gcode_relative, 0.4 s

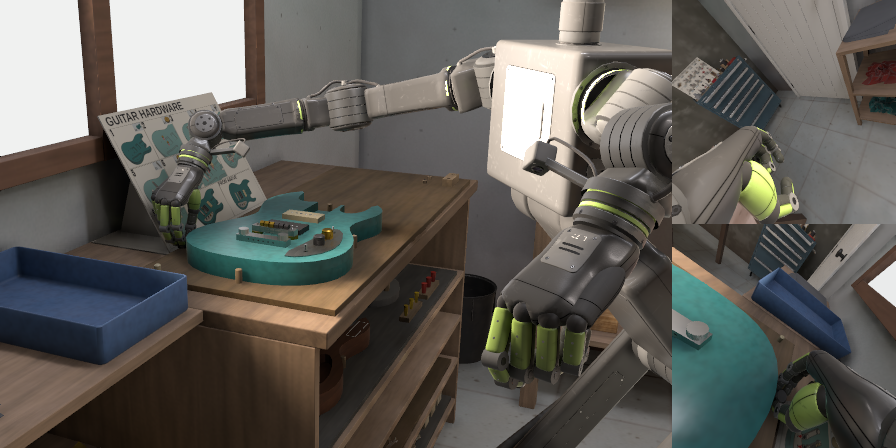R 634 -334 39, -1 0 -100, 64 76 0, 13, tips 15 33 124, 24 60 126, 7 61 125, -9 40 62, -21 39 56. L 363 578 185, 0 0 -100, -92 -39 0, 11, tips 17 -28 106, 17 -65 108, 7 -44 74, -10 -40 66, -21 -39 59. Base. Camera 652 1092 496, -21 -93 -29, -98 22 1

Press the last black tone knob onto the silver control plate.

T1 G91 G1 X-3.3 Y3.6 Z48.3 A-0.1 B0.0 C-1.5 S0.0
T1 M100 (thumb) 0.7 1.2 -0.2
T1 M100 (ring) 0.2 0.3 -3.8
T1 M100 (little) -0.6 0.1 -1.5
